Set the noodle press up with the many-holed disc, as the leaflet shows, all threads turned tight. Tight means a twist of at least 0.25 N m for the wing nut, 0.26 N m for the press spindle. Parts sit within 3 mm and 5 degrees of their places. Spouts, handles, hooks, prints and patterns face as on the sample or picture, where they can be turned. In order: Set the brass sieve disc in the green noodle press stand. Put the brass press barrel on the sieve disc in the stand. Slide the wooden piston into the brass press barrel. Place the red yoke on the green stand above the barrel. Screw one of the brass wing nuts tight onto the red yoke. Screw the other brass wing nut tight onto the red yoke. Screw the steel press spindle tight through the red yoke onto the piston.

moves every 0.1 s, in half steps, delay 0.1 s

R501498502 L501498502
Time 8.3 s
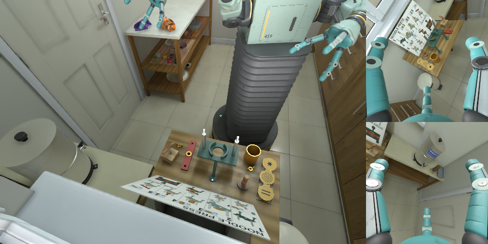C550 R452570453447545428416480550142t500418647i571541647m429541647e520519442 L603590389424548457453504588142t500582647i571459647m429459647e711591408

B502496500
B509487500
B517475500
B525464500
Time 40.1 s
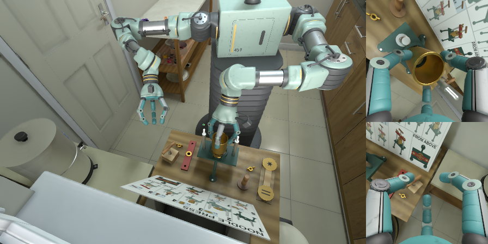C550 R460635368503564423405525517053t500465647i530517647m470517647e422587473 L524644346482588457465453419058t500535646i532480646m468480646e605588371

L502518503
L502518503
L504516502
L504510502
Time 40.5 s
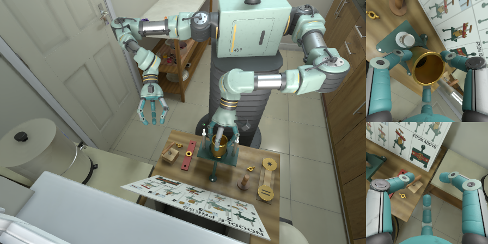C550 R460635368503564423405525517053t500465647i530517647m470517647e422587473 L524648346482588457465453419058t500535646i532480646m468480646e605591371

hold
hold
L502496503
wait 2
L502498503t500495499i489505497m511506497
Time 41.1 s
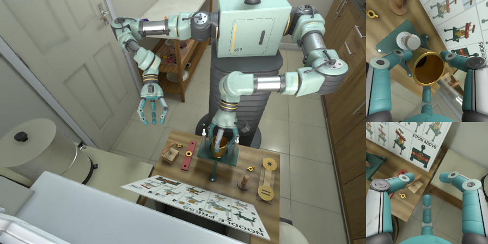C550 R460635368503564423405525517053t500465647i530517647m470517647e422587473 L524650346482588457465453419058t500535646i532480646m468480646e605592371

Lt500501500i500500501m501500500
Lt500502500i501499500m499499500
Lt500502500i502499500m498499500
Lt500503500i503498500m497498500
Lt500506500i505497500m495497500
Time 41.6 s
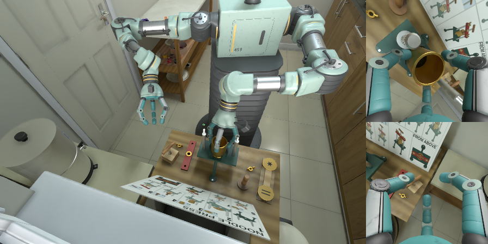C550 R460635368503564423405525517053t500465647i530517647m470517647e422587473 L524650347482588457465453419064t500538646i535479647m465479647e605592371

Lt500506501i504498500m496498500
hold
Li501500500m499500500
Lt500501500
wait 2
L501476502
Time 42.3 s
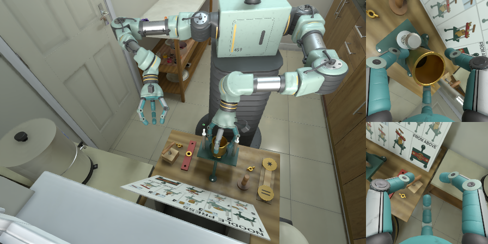C550 R460635368503564423405525517053t500465647i530517647m470517647e422587473 L524650347482588457465453419074t500545647i539477647m461477647e605592371

L505452504t500499500i499501500m501501500
L517428522499502503500t500495499i495504499m505504499
L537424544498504504500t500497500i497502500m503502500
L563446561496510505500t500496499i496503499m505503499
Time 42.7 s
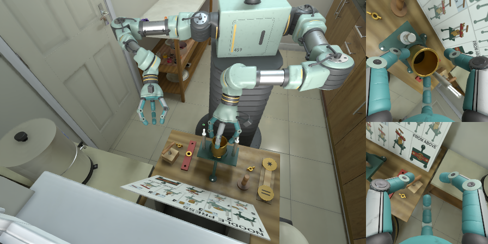C550 R460635368503564423405525517053t500465647i530517647m470517647e422587473 L525642349481588457464453419068t500542646i536479646m464479646e606587371

L584480567492514507500t500491499i490506498m511506498
L601514560491520508500t500499500i498501500m502501500
L603532543489522509500t500495499i493504499m507504499
L592542507489524509500t500499501i501500501m499499501
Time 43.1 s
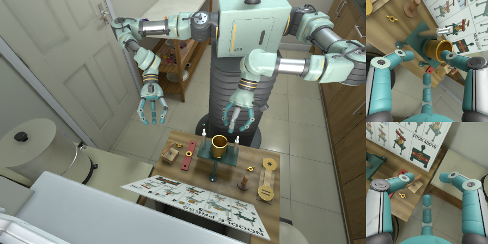C550 R460634368503564423405525517053t500465647i530517647m470517647e422587473 L540639360472585454459447426056t500537646i531482645m470483646e622584370

L574540469487522510500t500496500i496502500m504502500
L555540423486522508500t500499501i499500501m500500501
L540538392486520508500t500499500i498501500m502501500
L528538376488518507500t500493499i492505498m509505498
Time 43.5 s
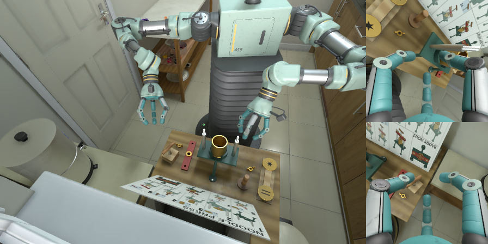C550 R460634368503564423405525517053t500465647i530517647m470517647e422587473 L553646352461579453452438437050t500534646i528484646m472484646e643593372

L521538380488514507500t500496501i497502501m503502501
L509540398490510506500t500496501i498502501m503502501
L497542423493508504500t500497500i499501501m501501501
L491528457i497502499m503502499
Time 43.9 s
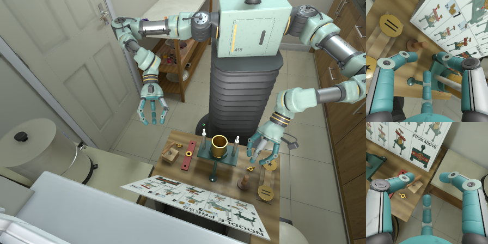C550 R460635368503564423405525518053t500465647i530517647m470517647e422587473 L555654331454574451450433446041t500529647i524486646m476486647e651602376

Lt500492497i490506496m510506496
L499498498498500501500t500498499i498501499m502501499
Lt500494498i492504497m508505497
Lt500501501i501499501m499499501
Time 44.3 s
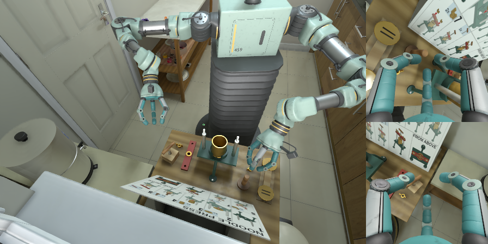C550 R460635368503564423405525517053t500465647i530517647m470517647e422587473 L554657327453573451449432447028t500524645i519490644m482490644e649606376

L500500500t500496499i494503498m505503498
L492514491t500503502i506497503m494496503
L480530481t500503502e469514495
L474538475
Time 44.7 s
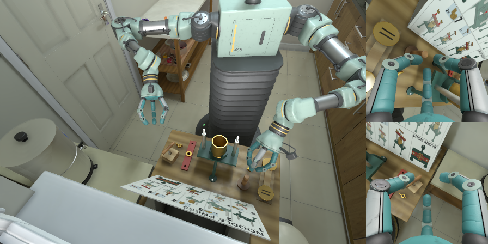C550 R460634368503564423405525517053t500465647i530517647m470517647e422587473 L553659325453573451449432447027t500523645i518490645m482490645e649606375

L474538475498498501500
L482530480
L489518488
L494506494500500500500
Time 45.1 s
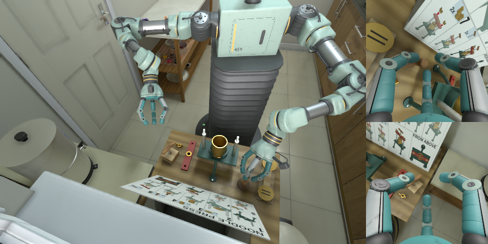C550 R460635368503564423405525518053t500465647i530517647m470517647e422586473 L549666321453573450450432447035t500525647i522488647m478487647e642610375

hold
hold
Lt500495500i496502500m504502500
L502498503m504503500
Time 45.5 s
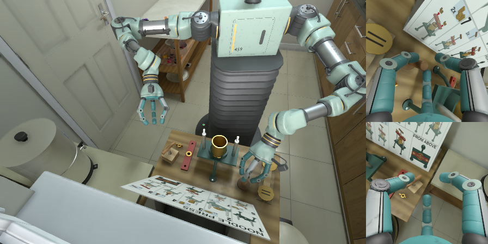C550 R460635368503564423405525517053t500465647i530517647m470517647e422586473 L548666320453573451450432447035t500525647i522488647m478487647e641611375

Lt500494500i495502500m504503500
Lt500495500i495502500m505503500
Lt500499499i499501499m502501499
Lt500495498i494504497m506503497
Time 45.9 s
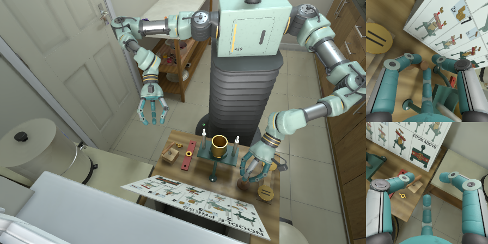C550 R460635368503564423405525517053t500465647i530517647m470517647e422586473 L548667320453573451450432447022t500518647i517490647m483491647e641611375

Lt500493497i490506495m510505495
Lt500491496i488507494m512507494
hold
hold
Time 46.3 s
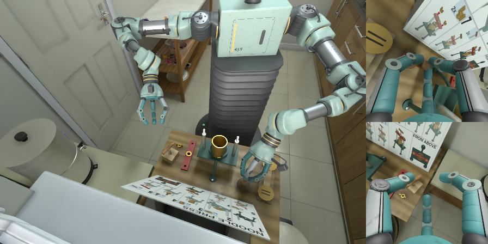C550 R460635368503564423405525517053t500465647i530517647m470517647e422586473 L548667320453573451450432447013t500511643i515494645m485494645e641611375

L504482502i489503495m511503495
L507466508t500498499
L523436528
L539416556
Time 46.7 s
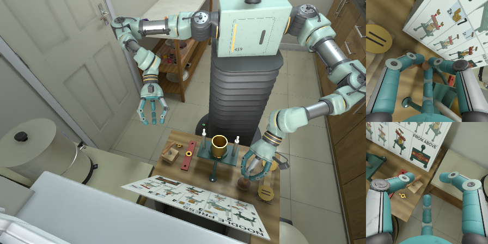C550 R460635368503564423405525517053t500465647i530517647m470517647e422586473 L549663321453573451450432447013t500511643i515494645m485494645e641610374

L538400575
L526400586
L507402593e515432498
L490404596e496428493
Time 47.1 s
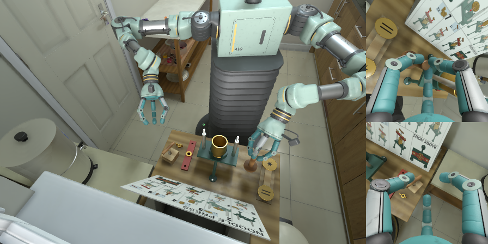C550 R460634368503564423405525517053t500465647i530517647m470517647e422586473 L554646334453573450450431447013t500511643i515494645m485494645e651600375

R501498502 L473404594e475428489
L463406588e458424487
L451398572
L442396552500498500500
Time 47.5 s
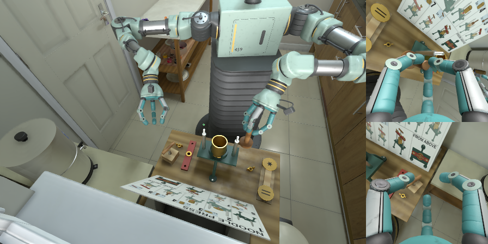C550 R460635368503564423405525517053t500465647i530517647m470517647e422587473 L549628351453573450450431447013t500511643i515494645m485494645e648586374

L435400531i488502495
L428414511
L429446492
L431484475m512502495
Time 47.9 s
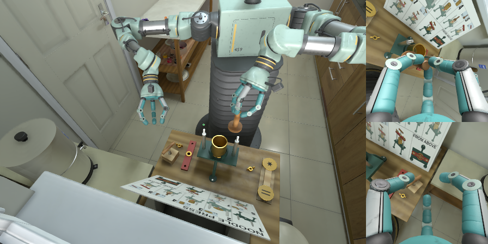C550 R460635368503564423405525517053t500465647i530517647m470517647e422587473 L536611355453573450450432447013t500511643i515494645m485494645e635572372

L438528460
L445556453
L466548464
L486524483
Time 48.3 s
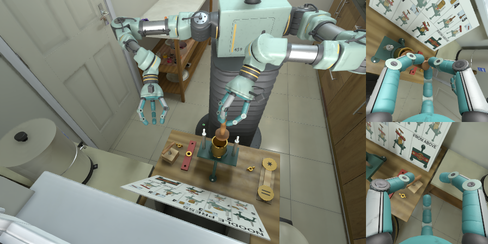C550 R460635368503564423405525517053t500465647i530517647m470517647e422587473 L525617348454573450450432446013t500511643i515494645m485494645e623575371

hold
hold
hold
L504502502504500500500
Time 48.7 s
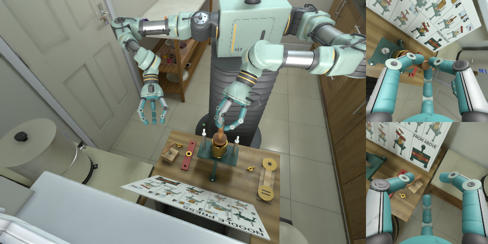C550 R460634368503564423405525517053t500465647i530517647m470517647e422587473 L524619347453573450450432447013t500511643i515494645m485494645e621577370

L504508502508500498500
L504514502
L502518503t500498500
L502528503
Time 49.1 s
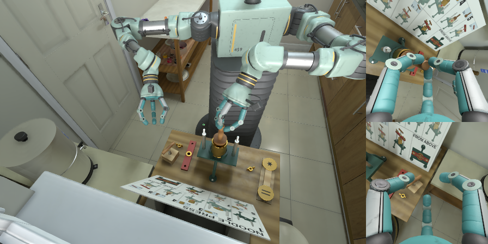C550 R460635368503564423405525517053t500465647i530517647m470517647e422587473 L524621347454575453450434444013t500511643i515494645m485494645e621578370

L502540503
L504554502t500498499
L504562502
L504564502
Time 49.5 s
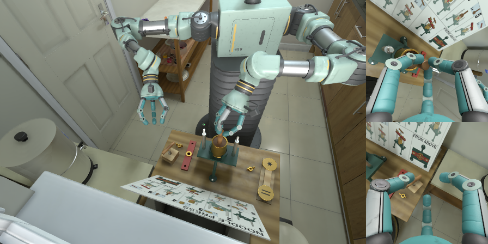C550 R460635368503564423405525517053t500465647i530517647m470517647e422587473 L524629347454575453449434444013t500511644i515494645m485494645e621583370

L502562503
L502546503
L501528502
L503512501
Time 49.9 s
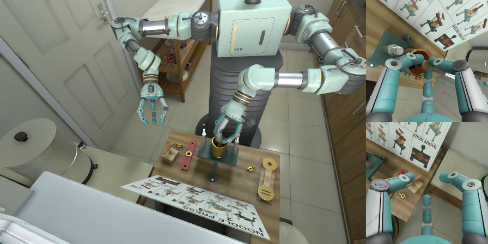C550 R460635368503564423405525517053t500465647i530517647m470517647e422587473 L524640347454575453449434444013t500511644i515494645m485494645e621592370

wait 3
Lt500499499i491502496m509502496
Lt500499500i497501499m503501499
Lt500501500i501500500m499500500
Lt500502500i502499500m498499500
Lt500504500i503498500m497498500
Lt500505500i503497500m497497500
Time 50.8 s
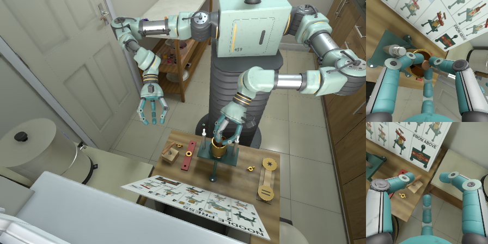C550 R460635368503564423405525517053t500465647i530517647m470517647e422587473 L524641347454575453449434444016t500512644i517494645m484494645e621593370

Li502498500
Lt500505501i501498500m498498500
L502496503t500505502i501498501m499498501
Lt500505502i501497501m499498501
Lt500504502m499498501
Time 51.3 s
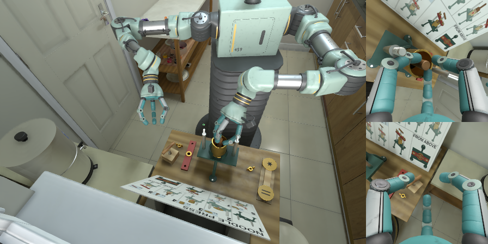C550 R460635368503564423405525517053t500465647i530517647m470517647e422587473 L524641347454575453449434444027t500520645i520491646m480490646e621593370

Lt500502501
Li501498501
hold
R507502500504500500500 L504494502i501498501m499499500
R534528487530500499500 L506476506i501497501
R566558474558500497500e508558357 L512456509
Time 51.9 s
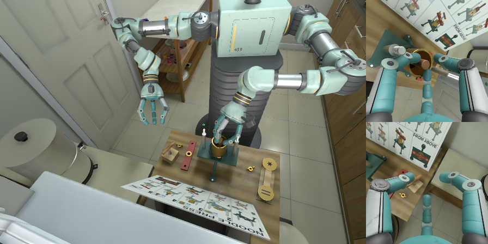C550 R460635368503566425405525518053t500465647i530517647m470517647e422587472 L524641347454575453449434444030t500523647i520489647m480489646e621593370

R594582462580496495500e527568302 L531436517501496502500i500499500
R604592461588496496500e552552286 L556430526503492505500t500501500i500501500
R600596466583496496500 L582436522507486512500
R586596474571496499500 L597450512510480517500
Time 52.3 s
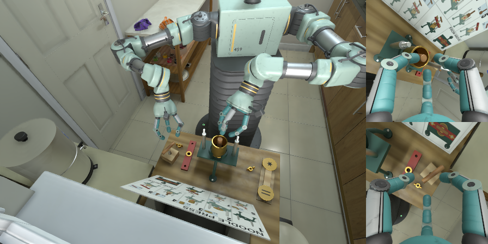C550 R476652362507593465405517527053t500465647i530517647m470517647e426597442 L530630350454575452453434442032t500523647i521488647m479489646e626586370

R563598482552498498500 L609474488516472523500
R541600488534498499500e539530443 L613496468519464529500e619544526
R520578495518500499500e535540461 L620514448522458534500e625564537
R508540498 L624524438522456538500e621576550
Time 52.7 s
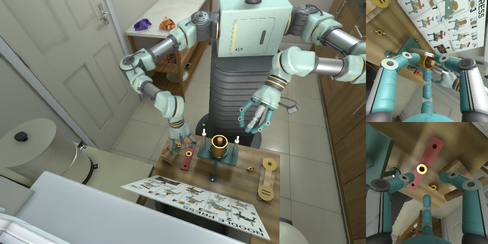C550 R487671359509600496405509529053t500465647i530517647m470517647e438604418 L550626347452572450476434429032t500524647i521488647m479489646e646588373

L626530435523456540500e617576560
L628530434523456540500
L628530434525458539500
L626530435526458541500
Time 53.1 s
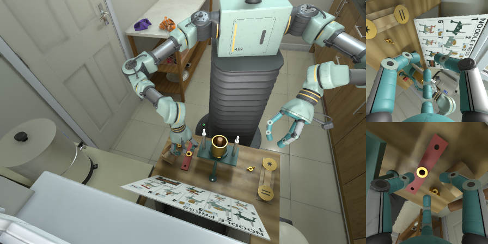C550 R488674359508600498405509529053t500465647i530517647m470517647e440608416 L573632334449567447513445418032t500524647i521488647m479489646e668601383

L596522450518468531500
L552510475
hold
L498496501500500500500
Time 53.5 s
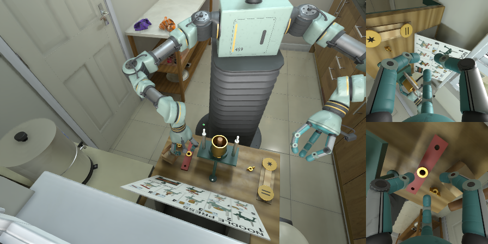C550 R488674359508600497405509529053t500465647i530517647m470517647e440608416 L589635326447564445536458417032t500524647i521488647m479489646e680609394

hold
hold
hold
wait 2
L498498504
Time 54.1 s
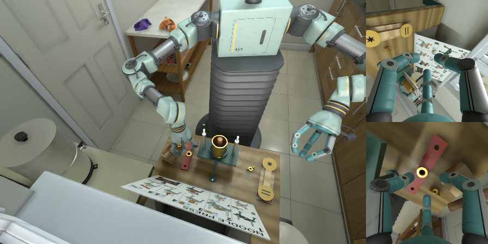C550 R488674359508600497405509529053t500465647i530517647m470517647e440608416 L588635326447564445536458417032t500524647i521488647m479489646e680609394

hold
hold
hold
R501520502
R502542499
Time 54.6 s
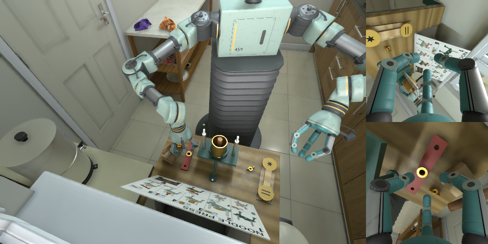C550 R488674359508600497405509529053t500465647i530517647m470517647e440608416 L588635326447564445536458417032t500524647i521488647m479489646e679609393

R508558498
R516556496500500500500
R515542498
R512528500
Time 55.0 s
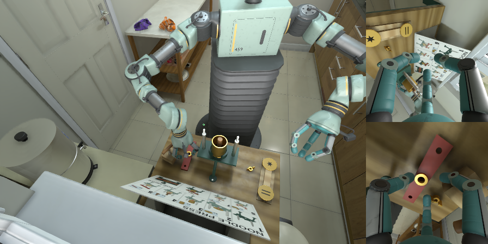C550 R489683358508600498405509530053t500465647i530517647m470517647e442612415 L588635326447564445536458417032t500524647i521488647m479489646e679609393

R503512501
Rt500505500i497498500m504497500
Ri496497500m504497500
Rt500506500
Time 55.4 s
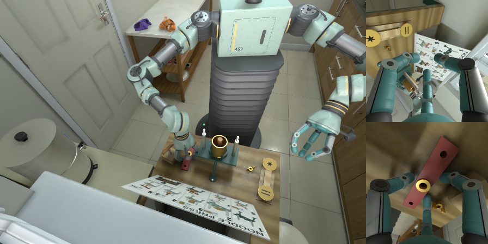C550 R490686358508600498405508530052t500466647i530517646m470517646e444614415 L588635326447564445536458417032t500524647i521488647m479489646e679609393

Rt500503500i496498500m504498500
Rt500500499i496498500m504498500
hold
Ri496497500m500501500
Rm499501500
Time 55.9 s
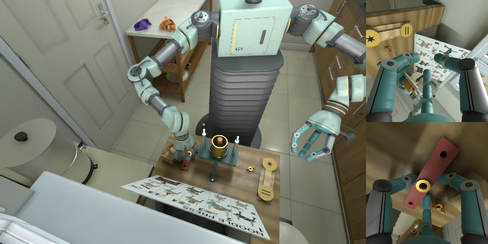C550 R490686358508600498405508530046t500469646i526515646m473515646e444614414 L588635326447564445536458417032t500524647i521488647m479489646e679609393

Rt500499500i496497500
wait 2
Ri497497500
Ri497497500
Rm499501501
Ri497497500
Rt500510497i489493495m511494496
Rt500521492i477486487m524487489
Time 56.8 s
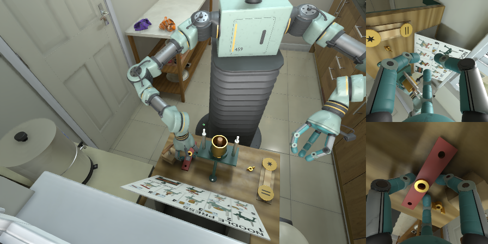C550 R490686357508600497405508530045t500467646i522513646m472516646e444614415 L588635326447564445536458417032t500524647i521488647m479489646e679609393

Rt500528487i469482479m533482481
Rm525484485
Rt500528488i480481484m518484488
Rt500528487i488481488m510484492
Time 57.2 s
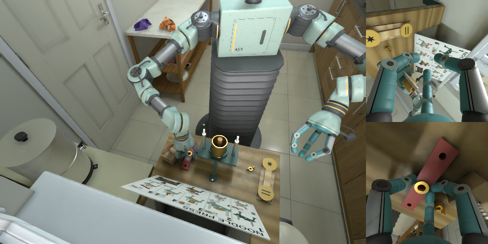C550 R490687357508600497405509530022t500471645i505513640m492513639e444615415 L588635326447564445536458417032t500524647i521488647m479489646e679609393

hold
Rt500527488i489480488m509483492
hold
R499496503t500528488i489479488m508482492
R496482505
R490462506
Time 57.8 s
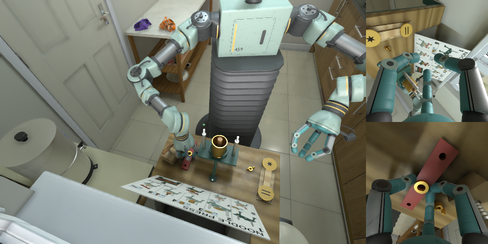C550 R490687358508600498405509530022t500470646i505512641m492512640e444614415 L588635326447564445536458417032t500524647i521488647m479489646e679609393

R485430506t500529487i491478488m508482491
R485400506
R491372505
R497354502t500529486m507482491
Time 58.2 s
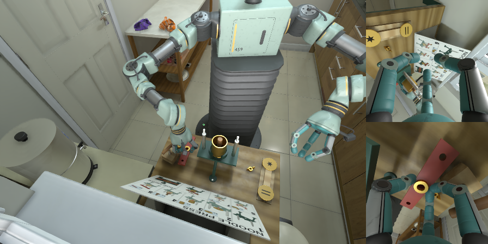C550 R487674359508600497405509530022t500470646i504512641m492511640e441609416 L588635326447564445536458417032t500524647i521488647m479489646e679609393

R501346502i492478489
R504346502500502500500i493478489m506481492
R510356506503510501500
R521370509503520501500
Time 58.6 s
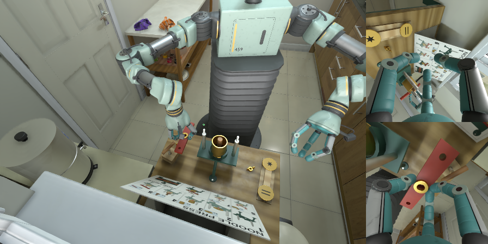C550 R487647359508600497405509530022t500470646i504512641m492511640e439595416 L588635326447564445536458417032t500524647i521488647m479489646e679609393

R540394514503538501500i494477490m505481492
R557418518501554502500
R573442523502572503500
R584460521502586503500t500530486i495477490m504481492
